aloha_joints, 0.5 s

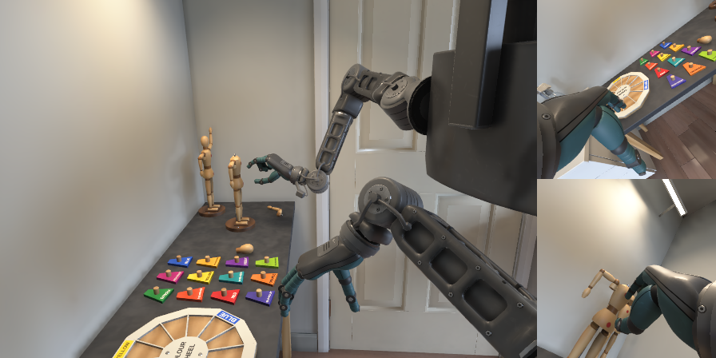R joints 46 108 -107 120 -58 -87 147, 341 -644 204, 71 -60 -38, 34 -18 92, 26, tips 15 18 124, 15 76 125, 7 43 74, -10 40 66. L joints 40 32 -66 130 23 -87 53, 389 0 136, 0 -3 -100, -90 43 -1, 96, tips 15 12 123, 21 -106 124, 4 -106 125, -13 -107 122. Torso joints 449. Camera 607 481 524, -26 -92 -28, -96 28 -5
[0.699, 0.553, -1.154, 2.277, 0.401, -1.518, 0.928, 1.00, 0.015, 0.012, 0.123, 0.021, -0.106, 0.124, 0.004, -0.106, 0.125, -0.013, -0.107, 0.122, 0.801, 1.883, -1.867, 2.086, -1.007, -1.522, 2.565, 0.27, 0.015, 0.018, 0.124, 0.015, 0.076, 0.125, 0.007, 0.043, 0.074, -0.010, 0.040, 0.066, 0.449]

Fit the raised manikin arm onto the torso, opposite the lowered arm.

[0.699, 0.553, -1.154, 2.277, 0.401, -1.519, 0.928, 1.00, 0.015, 0.012, 0.123, 0.021, -0.106, 0.124, 0.004, -0.106, 0.125, -0.013, -0.107, 0.122, 0.708, 2.044, -1.810, 2.112, -0.900, -1.098, 2.590, 0.27, 0.015, 0.018, 0.124, 0.015, 0.076, 0.125, 0.007, 0.043, 0.073, -0.010, 0.040, 0.065, 0.448]
